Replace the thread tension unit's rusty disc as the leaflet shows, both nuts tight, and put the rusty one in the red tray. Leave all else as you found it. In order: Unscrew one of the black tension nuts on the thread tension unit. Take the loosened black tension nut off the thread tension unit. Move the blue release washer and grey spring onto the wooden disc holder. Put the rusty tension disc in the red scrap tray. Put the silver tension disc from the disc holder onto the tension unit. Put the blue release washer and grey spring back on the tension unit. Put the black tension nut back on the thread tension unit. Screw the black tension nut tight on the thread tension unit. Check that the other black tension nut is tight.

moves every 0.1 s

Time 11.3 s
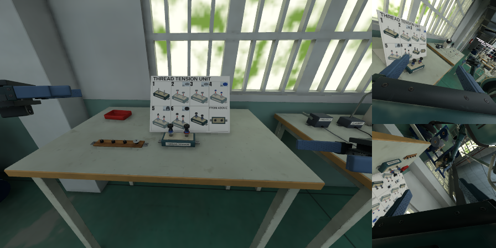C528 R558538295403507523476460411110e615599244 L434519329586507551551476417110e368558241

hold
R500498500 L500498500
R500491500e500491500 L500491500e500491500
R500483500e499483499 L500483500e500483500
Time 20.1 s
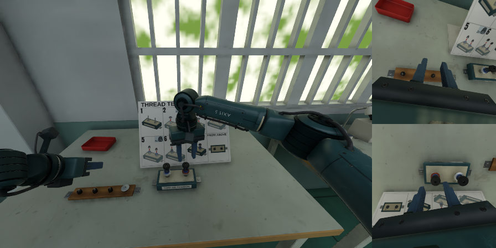C527 R501583342500600500405500468042e569538311 L426579331509567574600492495032e369530238

L515498508500504499500e510468517
L517498508500505500500
L518497508500506501500e505494517
L518497507500506501500
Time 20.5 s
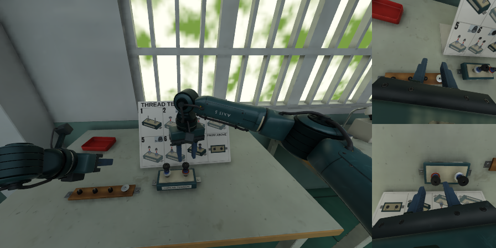C527 R501583342500600500405500468042e569538311 L434578335514567573599492488032e372520246

L517497506501506502500
L517496506501506503500
L515496505501505503500
L513496504501505503500
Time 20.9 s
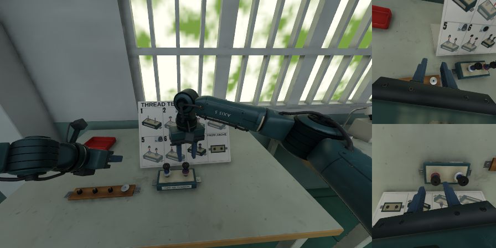C527 R501583342500600500405500468042e569538311 L441577337518567572598496479032e376515253

L511497503500504503500
L509497503500503502500
L506498502500502501500
L503499501500501501500
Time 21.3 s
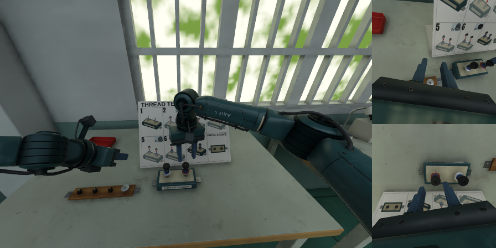C527 R501583342500600500405500468042e569538311 L445576338519567571597499475032e379511256

hold
hold
hold
hold
R500502500500503500500
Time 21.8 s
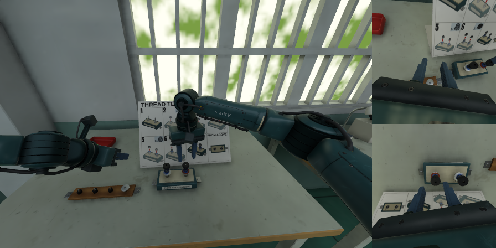C527 R501583342500600500405500469042e569538311 L445576339519568571597500474032e380510257

R499505499500506500500
R499507498500509500500
R499508497500511500500
R499509498501512499500
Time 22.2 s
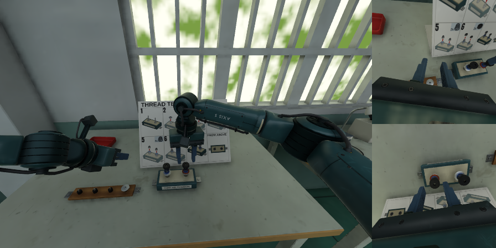C527 R501586341500600500401500483042e569539311 L445576338519568571597500474032e380510257

R499509498501511499500
R499507499500510500500
R500505500500510500500
R500505500500509500500
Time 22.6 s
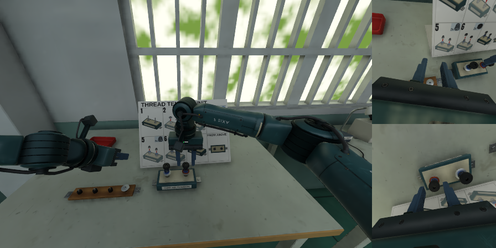C527 R501589341501600500400501499042e569540311 L445576339519568571597500474032e380510257

R499505499500508500500
R500505500500508500500
R500504500500506500500
R500502500500503500500
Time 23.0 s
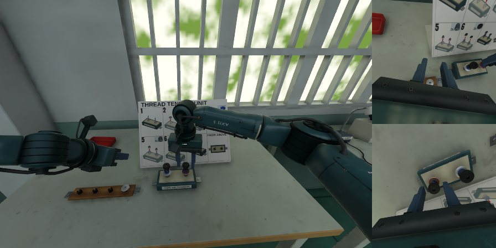C527 R500591341501600500400500509042e569541311 L445576339519568571597500474032e380510257

hold
R500500500
hold
R500500500500500500468
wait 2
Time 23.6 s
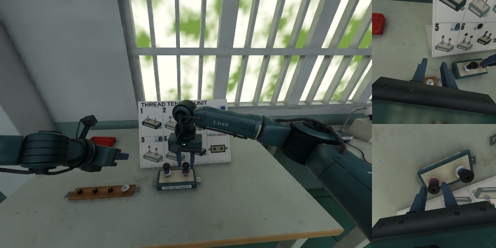C527 R500591341501600500400500509030e569541311 L445576339519568571597500474032e380510257

hold
hold
hold
hold
R500500500500495500500
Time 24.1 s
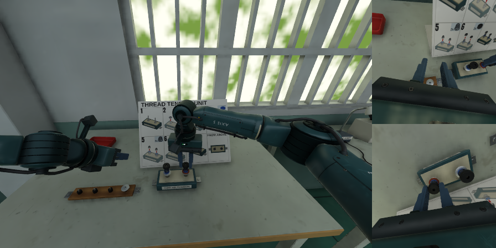C527 R500591341501600500400500509024e569541311 L445576339519568571597500474032e380510257

R500500500500488500500
R500500500500471500500
R500500500499455500500
R500500500499448500500
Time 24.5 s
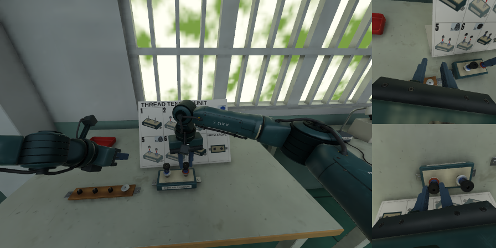C527 R500591341501600500405501468024e569542311 L445576338519568571597500474032e380510257

R500500500499447500500
R501500500499447500500
R501500500499446500500
R501500500499446500500
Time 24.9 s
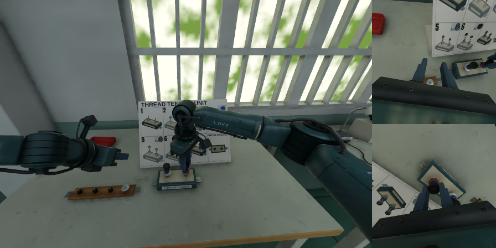C527 R500591341501600501458501409024e569542311 L445576339519568571597500474032e380510257

R501500500499447500500
R501500501499448500500
R501500501499447500500
R501500501499447500500
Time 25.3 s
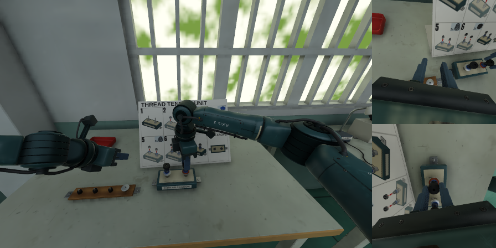C527 R500591341500600501537501407024e569542311 L445576339519568571597500474032e380510257

R501500501499447499500
R501500501499447499500
R501500501499447499500
R501500501499447499500
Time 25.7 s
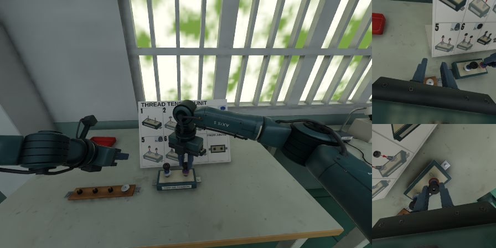C527 R500591341500600500593500463024e569542311 L445576339519568571597500474032e380510257

R501499501500447499500
R500499501500446499500
R500499501500446500500
R500499501500447500500
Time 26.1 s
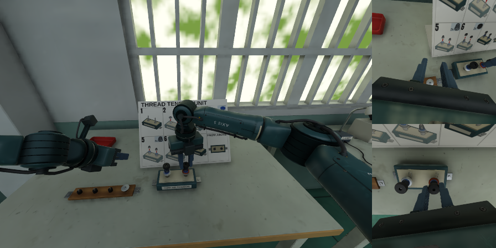C527 R500591341500600500591500543024e569542311 L445576339519568571597500474032e380510257

R500499501500451499500
R500499501500469500500
hold
hold
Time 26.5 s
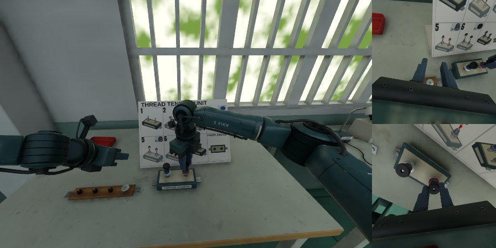C527 R501591341500600500561500579024e569542311 L445576339519568571597500474032e380510257

hold
R500500501500510500510
R500500501500521500509
R500500501500536500500
